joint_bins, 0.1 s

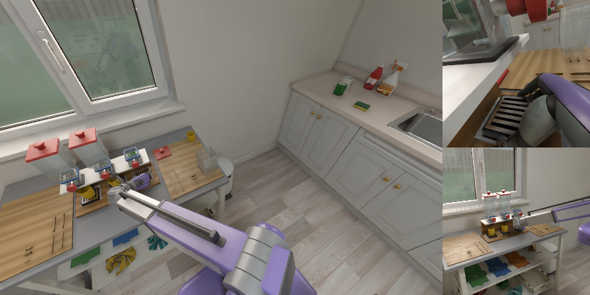R joints -25 70 194 -64 -68 164, 776 143 43, 76 -8 -64, -10 -99 0, 44, tips 15 3 123, 15 93 121, 7 32 70, -8 29 64, -17 31 57. Torso joints 692. Base. Camera 23 125 874, 58 -41 -71, -58 -82 0

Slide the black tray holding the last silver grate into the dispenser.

128 128 129 128 128 128 80 128 128 128 128 128 128 128 128 128 128 128 128 128 128 128 128 128 128 128
